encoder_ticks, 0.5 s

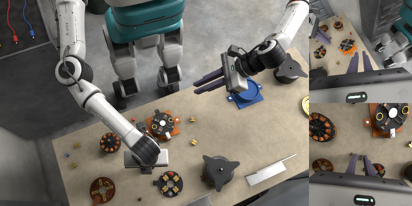R joints 76 16 -73 47 -108 90 -136, 618 -178 878, 0 0 -100, 26 96 0, 26. L joints 85 45 -84 97 -60 70 -59, 438 62 1002, -17 -62 -77, -96 27 0, 17. Torso joints 382. Base. Camera 747 -206 1788, -35 13 -93, 30 95 1
2917,2230,1218,2584,815,3077,504,26,3015,2559,1089,3156,1367,2839,1380,17,382,0,0,2048

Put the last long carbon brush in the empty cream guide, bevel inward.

2917,2230,1218,2584,815,3077,504,0,3015,2559,1089,3156,1367,2839,1380,17,382,0,0,2048
